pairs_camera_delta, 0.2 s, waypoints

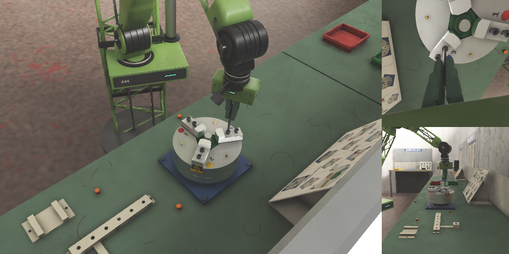R 109 -23 931, -2 69 72, -91 -31 26, 5. Base. Camera 838, 2 -70 -72

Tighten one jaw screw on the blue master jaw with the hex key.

position x=+1 y=+1 z=+0 rotation rx=-1.0 ry=+13.9 rz=+14.3 grip=-5 | base forward=+0 left=+0 turn_left=+0.0
